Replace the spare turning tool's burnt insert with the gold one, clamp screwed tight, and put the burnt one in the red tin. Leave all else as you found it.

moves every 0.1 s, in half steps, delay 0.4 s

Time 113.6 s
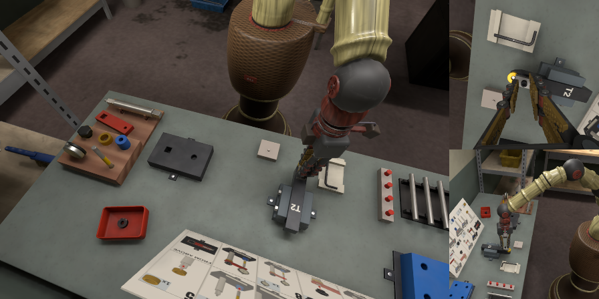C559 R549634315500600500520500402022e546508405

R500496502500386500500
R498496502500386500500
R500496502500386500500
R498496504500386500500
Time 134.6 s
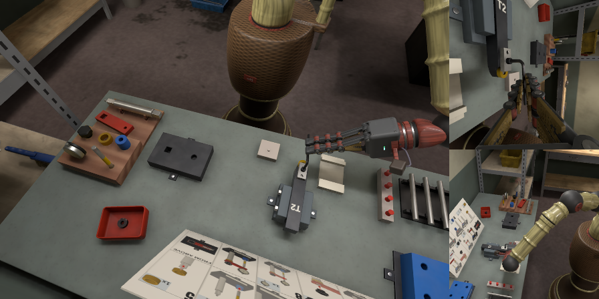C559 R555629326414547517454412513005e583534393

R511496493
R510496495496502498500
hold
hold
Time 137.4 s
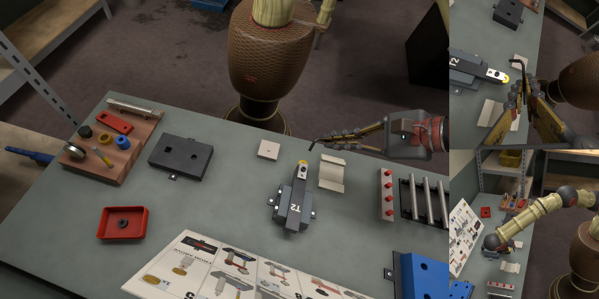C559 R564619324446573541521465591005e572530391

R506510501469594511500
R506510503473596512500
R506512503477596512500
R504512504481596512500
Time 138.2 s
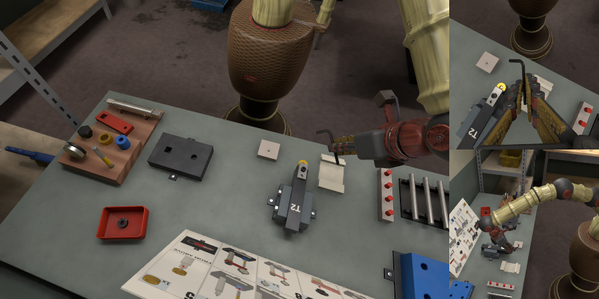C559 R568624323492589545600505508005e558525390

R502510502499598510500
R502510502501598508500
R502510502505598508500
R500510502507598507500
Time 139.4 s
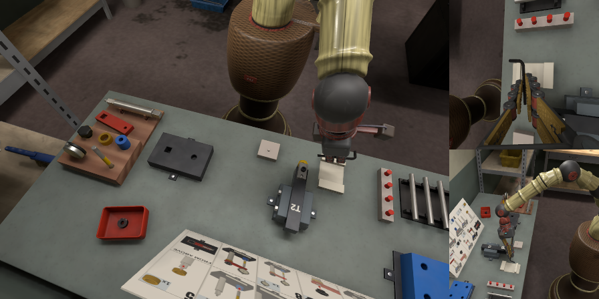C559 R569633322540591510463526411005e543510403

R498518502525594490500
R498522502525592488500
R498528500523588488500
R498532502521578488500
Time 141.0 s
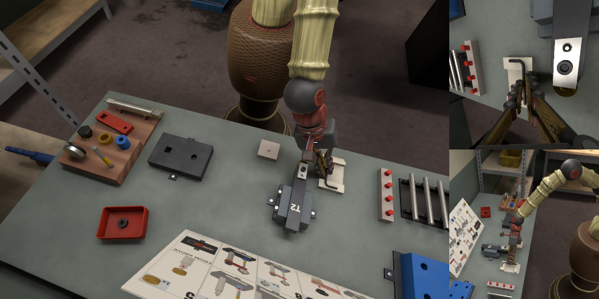C559 R570650322545587480416549526005e541510405

hold
R500496504
hold
hold
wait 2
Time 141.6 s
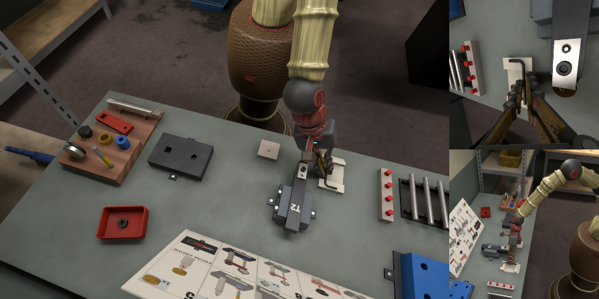C559 R569650321545587480416549526009e541510405

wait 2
R496494502
R491480507
R485466509
R487456509
R493452507
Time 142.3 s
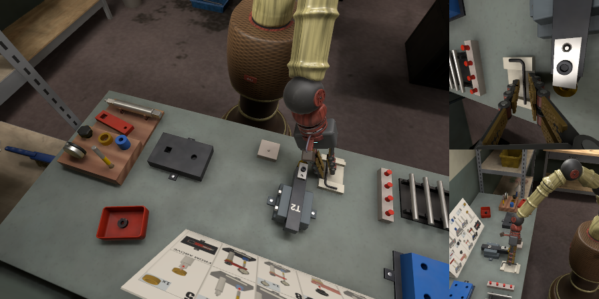C559 R570650322545587480416549526018e541510405

R497442506498496500500
R499428508496494500500
R496414520494490502500
R495408533494486502500
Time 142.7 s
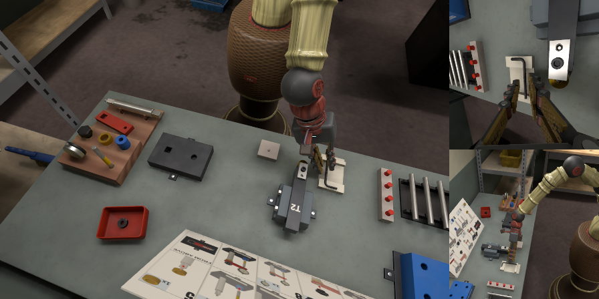C559 R567643323545587480416549526018e540506409

R493408537492484503500
R495418537494486502500
R495434533496490502500
R496448526
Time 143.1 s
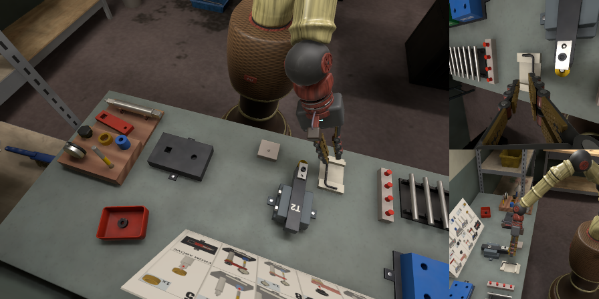C559 R567628326545587480414548519018e540497418

R497468514
hold
hold
hold
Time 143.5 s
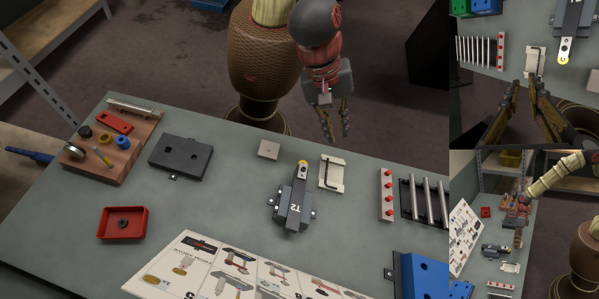C559 R566615332545587480413547511018e540490427

hold
hold
hold
hold
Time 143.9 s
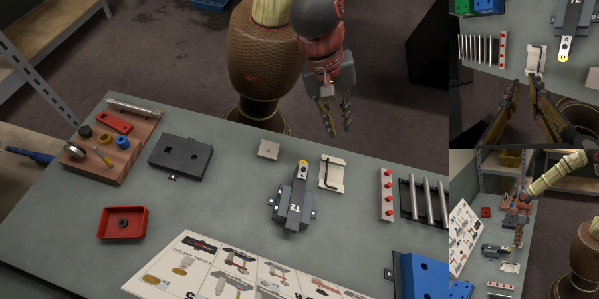C559 R566613332545587480413547511018e540489430

hold
hold
hold
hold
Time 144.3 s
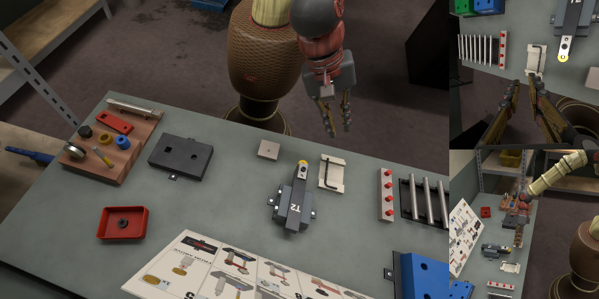C559 R566613333545587480413547511018e540489430

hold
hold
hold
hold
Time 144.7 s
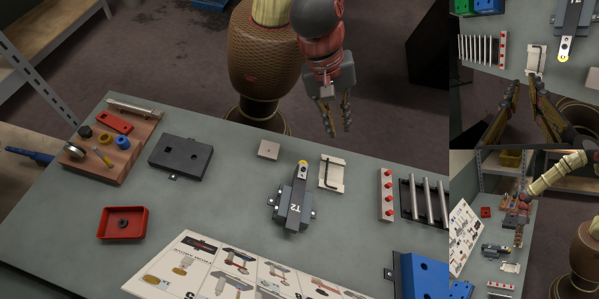C559 R566613332545587480413547511018e540489430

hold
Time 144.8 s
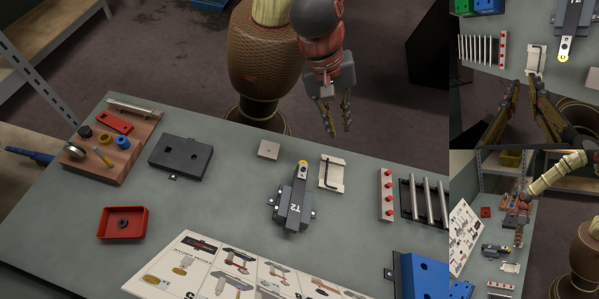C559 R566613332545587480413547511018e540489430

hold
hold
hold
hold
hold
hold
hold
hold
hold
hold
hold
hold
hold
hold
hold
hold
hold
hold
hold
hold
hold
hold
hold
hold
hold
R498496504
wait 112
done
